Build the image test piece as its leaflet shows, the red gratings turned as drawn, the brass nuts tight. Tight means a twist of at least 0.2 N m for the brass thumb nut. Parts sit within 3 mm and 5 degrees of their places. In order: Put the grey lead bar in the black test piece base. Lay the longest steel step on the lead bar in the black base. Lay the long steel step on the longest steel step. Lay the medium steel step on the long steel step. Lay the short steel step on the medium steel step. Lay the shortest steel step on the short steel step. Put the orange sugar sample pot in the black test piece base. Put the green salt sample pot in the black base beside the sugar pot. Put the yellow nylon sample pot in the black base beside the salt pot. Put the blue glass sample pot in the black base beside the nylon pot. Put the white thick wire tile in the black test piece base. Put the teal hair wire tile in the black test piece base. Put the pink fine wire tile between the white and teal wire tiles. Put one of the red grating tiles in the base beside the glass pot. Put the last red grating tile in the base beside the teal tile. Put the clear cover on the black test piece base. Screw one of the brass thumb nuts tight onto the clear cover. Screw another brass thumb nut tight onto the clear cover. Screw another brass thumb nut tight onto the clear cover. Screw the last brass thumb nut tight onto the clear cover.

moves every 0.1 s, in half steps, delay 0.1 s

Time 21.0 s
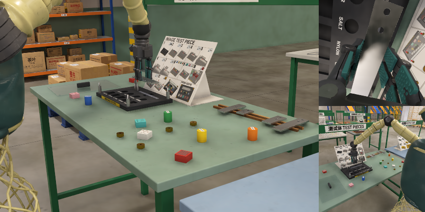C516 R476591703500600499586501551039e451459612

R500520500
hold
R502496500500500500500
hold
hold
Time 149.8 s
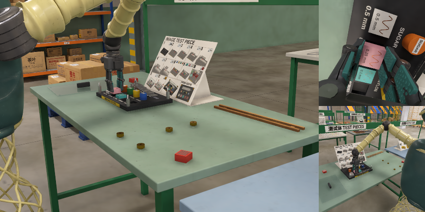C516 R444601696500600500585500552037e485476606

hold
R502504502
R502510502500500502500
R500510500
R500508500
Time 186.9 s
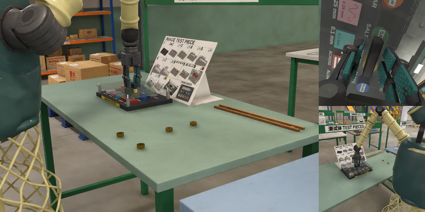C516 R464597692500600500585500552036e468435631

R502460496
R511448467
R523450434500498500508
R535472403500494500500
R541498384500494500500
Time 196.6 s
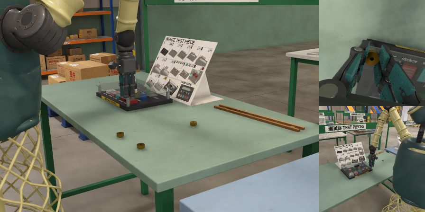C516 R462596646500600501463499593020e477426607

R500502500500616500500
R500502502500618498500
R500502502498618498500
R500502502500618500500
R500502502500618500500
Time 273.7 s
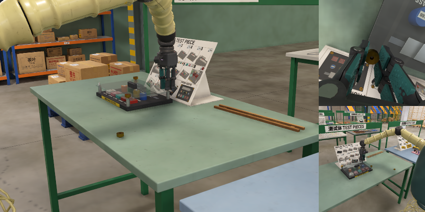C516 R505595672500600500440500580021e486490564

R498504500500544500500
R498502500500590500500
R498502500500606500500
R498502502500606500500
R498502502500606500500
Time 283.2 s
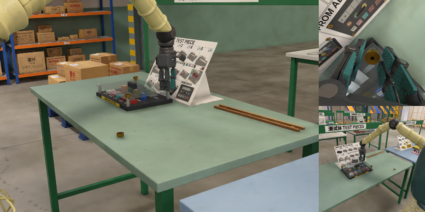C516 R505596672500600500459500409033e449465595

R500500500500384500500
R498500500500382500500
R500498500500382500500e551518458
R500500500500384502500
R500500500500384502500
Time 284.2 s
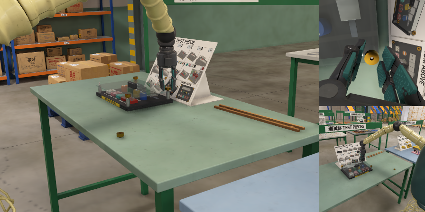C516 R505595672500600500597500524033e474475575

R498500500500390500500
R498500500500392500500e530532474
R500500500500394500500
R502500498500394502500
R498500500500394502500e526536474
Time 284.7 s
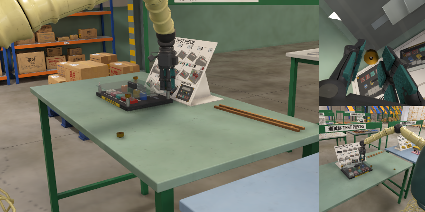C516 R505596672500600500528500596033e481483568

R498498500500394500500
R498502500500396500467e519532482
R500500500500430500500
R500502500500474500500
hold
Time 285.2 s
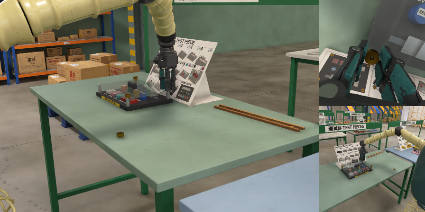C516 R505596672500600500441500581022e487491564

R500500502500504500500
R500502502500536500500e489482509
R500502500502580500500
R500502500500602498500
R500500500500606498500
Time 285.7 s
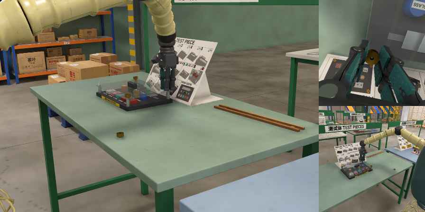C516 R505596672499600500466500594021e485488565

R500500502500608500500e479474520
R500500502500606500500
R500500502500608500500e478474522
R500500502498610498500
R500500502498610498500
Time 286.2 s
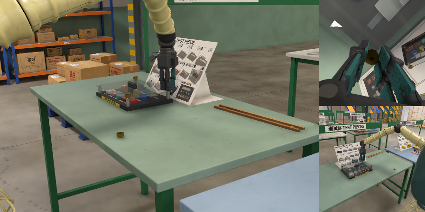C516 R505596672499600501563500578021e479480570

R500500502500610500500e470474526
R500500502500612500500
R500500500500614498500e464474531
R500500502500616498500
R500500502500618500500
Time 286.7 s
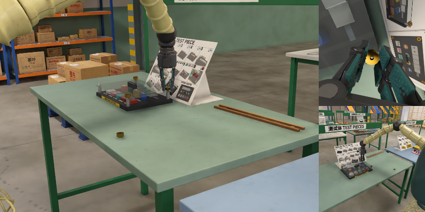C516 R505596672500600500598500483021e470473578

R500500502498616500500
R500500502498616498500
R500500502498616498500e453484540
R500500502500618498500
R500500500500616498500
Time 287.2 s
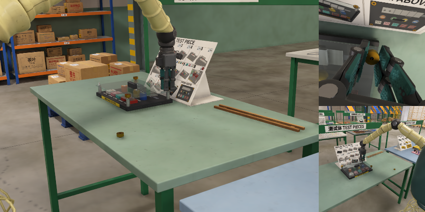C516 R505596672500600500538500407021e458467588

R500500502498618498500
R500502502498618498500e449498542
R500502502500616498500
R500502500500616500500
R500502500500616500500
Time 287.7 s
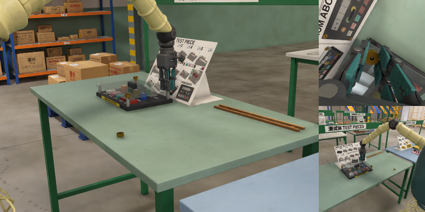C516 R505596672500600500425500434021e445465599

R500502502498608498500
R500500502498568498500
R498500502500524498515
R500500500500504498512
hold
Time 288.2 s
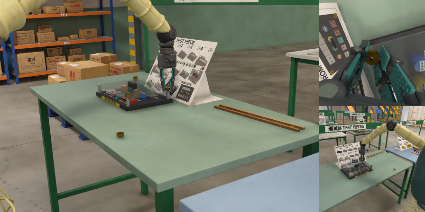C516 R505596672500600500400500503026e435467606

R498498500500498500500
R498498500500490500500
R500500500500450500500
R500500500500406500500e544492466
R502498500500388500500
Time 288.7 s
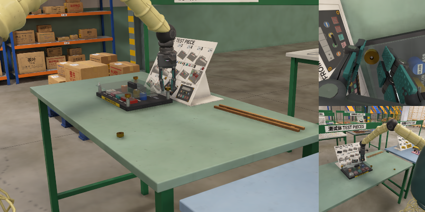C516 R505596672500600500401500486033e437466605

R500498500500384500500
R498500500500384500500
R498500500500384502500
R500500500500384502500e555508458
R502500498500384500500
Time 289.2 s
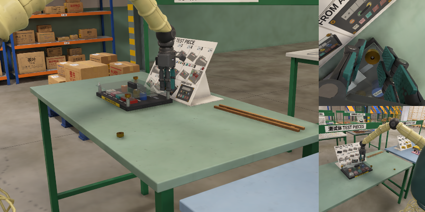C516 R505596672501600500458500409033e450465594

R500500498500384500500
R498498500500384500500e551516460
R498500500500384500500
R500502500500382500500
R500500500500384500500
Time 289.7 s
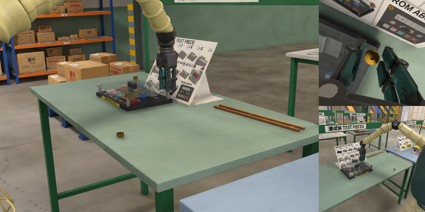C516 R505596672500600500571500430033e464469583

R500498500500384500500e543526463
R498500500500386500500
R500500500500388500500
R500500500500390500500e534530471
R498500500500390500500
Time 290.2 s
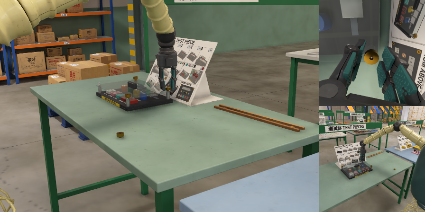C516 R505596672500600500594500533033e474476574

R498500500500390500500
R498500500500394500500e527532480
R500500502500394500500
R500502500500392500500
R500500500500394500500e526538476
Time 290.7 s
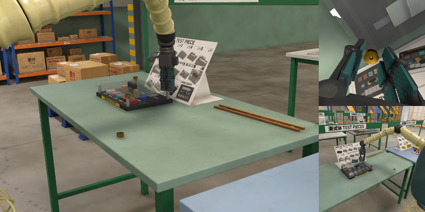C516 R505596672500600500530500595033e482484568

R498498498500396500500
R500500498500408500500e519530482
R498500502500448500500
R498502500500484500500
R500498500500498500500
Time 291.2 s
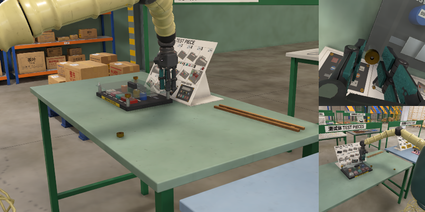C516 R505596672500600500441500580033e487492563

hold
R500500500500502500467
hold
R498502500500500500500
hold
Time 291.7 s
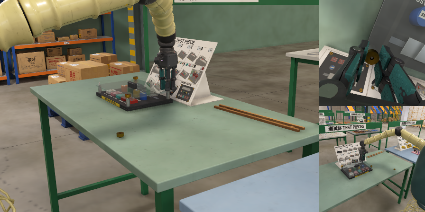C516 R505596672500600500440500580022e487491563

R500502500500514500500e493488509
R500502500500554500500
R500502502500590500500
R498502502500604500500
R500500500500606500500e481472518
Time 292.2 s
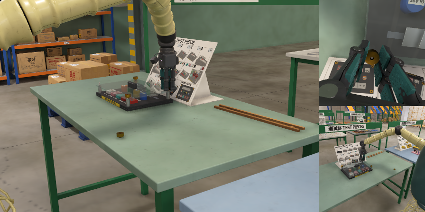C516 R505596672500600500474500596021e484487566

R500500500500608500500
R500500500498608500500
R500502502498608500500e476476522
R500500502498608498500
R500500502500610498500
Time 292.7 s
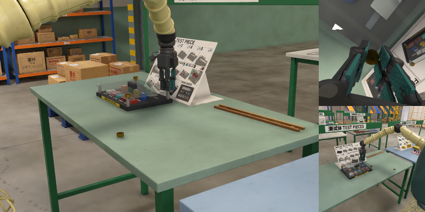C516 R505596672500600500569500572021e478480571

R500502502500612500500e468472527
R500502500500612500500
R500500500498614500500e462474531
R500500500498616500500
R500500502498616498500
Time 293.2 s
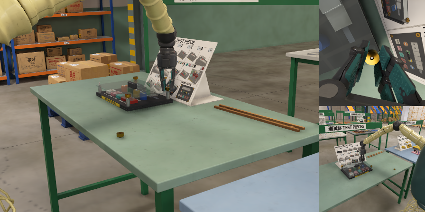C516 R505596672499600500596501473021e469472579

R500500502498616498500e457480537
R500502502500616498500
R500502500500616498500
R500500500498616498500
R500500502498616500500
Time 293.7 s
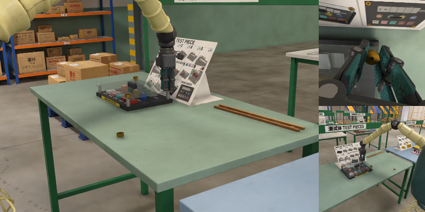C516 R505596672500600500518500402021e457467589

R500502502500618500500e451496540
R500502500498616498500
R500502500498616498500
R498502502498618498500e449504538
R498502502498616498500
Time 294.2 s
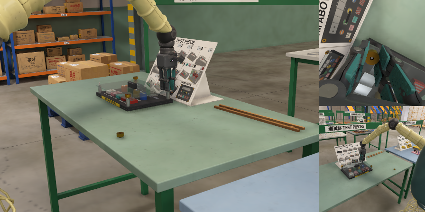C516 R505596672500600500426500432021e443465600

R500502500500592500500
R500500500500546500500
R500500500500512498514
R500500500500500498512
R500500502500500500500
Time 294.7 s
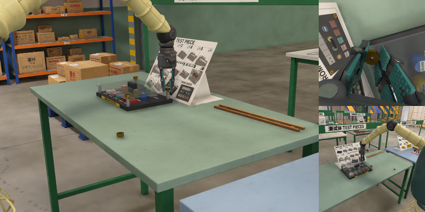C516 R505596672500600500400500503021e436466605

R498498502
R498498500500476500500
R500498498500430500500
R500500498500396500500
R500500500500384500500
